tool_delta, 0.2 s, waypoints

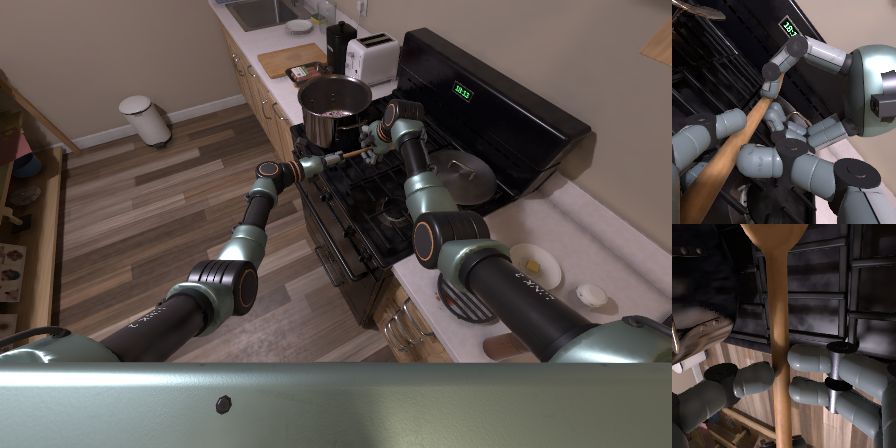R 91 562 635, -28 84 46, 36 54 -76, 8, tips 0 -15 130, 12 11 131, -12 10 131. L 27 534 581, 85 13 51, 44 -71 -55, 0, tips 0 -17 120, 12 -33 146, -12 -34 146. Base. Head 0 57. Camera 1649, 0 84 54, 100 0 0

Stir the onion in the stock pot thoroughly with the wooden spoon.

R500500491500500500512t500493500i500508500m500508500 L500500500500500500500t500494492i500503500m500504499 B500500500
